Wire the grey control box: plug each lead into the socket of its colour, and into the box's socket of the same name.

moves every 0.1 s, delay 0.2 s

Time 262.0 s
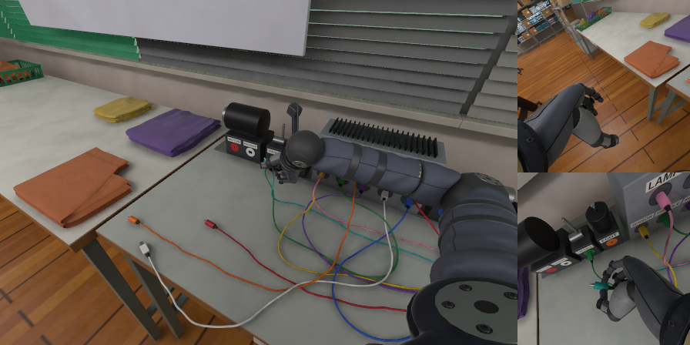C538 R507600384428555543570555546002t516534606i521557608m506545563r490543556l478542551e597573324 L369554262516597520578500437051t515498624i515408625m506457574r490460566l479461559e374552169 E469538

R545486481495513513500t504512494
R546488481495512513500t503511494i501489494e531448449
R547489481494512513500t502514493i502487493e526451443
R548491482494512513500t502513493i503488493e519455440
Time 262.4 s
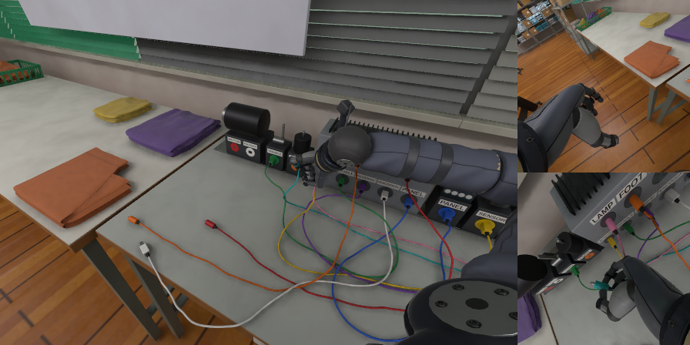C538 R525593376428543554564571529002t517534607i519557608m506545563r490543556l478542551e614556308 L369554262516597520578500437051t515498624i515408625m506457574r490460566l479461559e374552169 E469538

R548494484495512513500t502511494i501489494
R546496486495513512500i497489493
R544498488495513512500
R542501491495512513500
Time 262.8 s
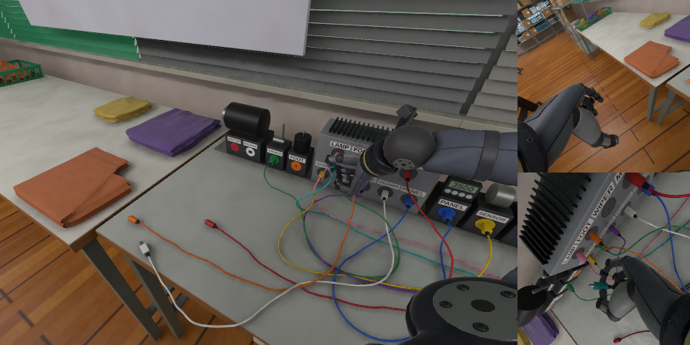C538 R546589369431534564552585511002t517534606i525557608m506545563r490543556l478542551e622536283 L369553262516597520578501437051t515498624i515408625m506457574r490460566l479461559e374552169 E469538

R539504494495512513500
R534508498495513513500
R529511501495512512500
R522513506496509509500t504511495i496489493
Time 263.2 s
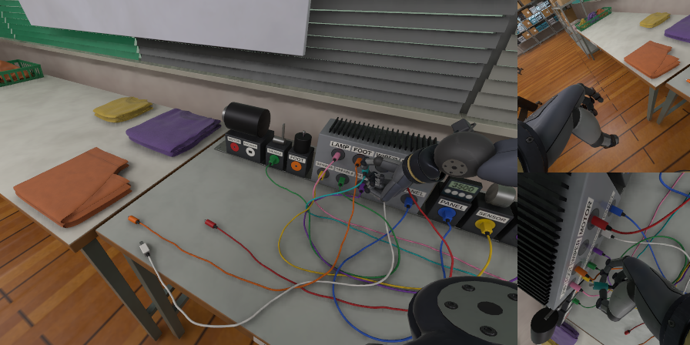C538 R564589365439526574535593496002t517534606i525556608m506545563r490543556l478542551e623529265 L369553262516597520578501437051t515498624i515408625m506457574r490460566l479461559e374552169 E469538

R515513509497506505500
R508509508t502511494i497490494
R504503505499501501500
R502500503
